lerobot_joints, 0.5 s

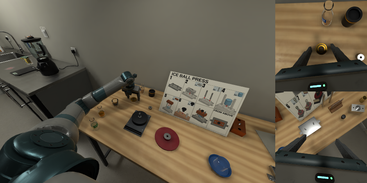R joints 58 89 -38 134 -97 101 79, 427 -504 212, 28 -20 -94, -59 -81 0, 128. L joints 38 49 -29 107 -133 98 45, 640 421 19, 35 9 -93, 26 -97 0, 83. Torso joints 721. Base. Head 33 38. Camera 127 47 579, 66 43 -61, 54 -84 0
{"right_j1.pos": 58.1, "right_j2.pos": 88.8, "right_j3.pos": -37.9, "right_j4.pos": 134.4, "right_j5.pos": -96.5, "right_j6.pos": 101.3, "right_j7.pos": 78.8, "right_grip.pos": 100, "left_j1.pos": 38.1, "left_j2.pos": 49.4, "left_j3.pos": -29.0, "left_j4.pos": 107.1, "left_j5.pos": -132.9, "left_j6.pos": 98.5, "left_j7.pos": 45.4, "left_grip.pos": 65, "t1.pos": 720.7, "forward.pos": 0.0, "left.pos": 0.0, "turn_left.pos": 0.0, "pan.pos": 33.0, "tilt.pos": 37.6}

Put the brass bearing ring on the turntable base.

{"right_j1.pos": 58.1, "right_j2.pos": 88.8, "right_j3.pos": -37.9, "right_j4.pos": 134.4, "right_j5.pos": -96.5, "right_j6.pos": 101.3, "right_j7.pos": 78.8, "right_grip.pos": 100, "left_j1.pos": 38.2, "left_j2.pos": 49.4, "left_j3.pos": -29.1, "left_j4.pos": 107.1, "left_j5.pos": -132.8, "left_j6.pos": 98.6, "left_j7.pos": 45.4, "left_grip.pos": 49, "t1.pos": 720.7, "forward.pos": 0.0, "left.pos": 0.0, "turn_left.pos": 0.0, "pan.pos": 33.0, "tilt.pos": 37.6}
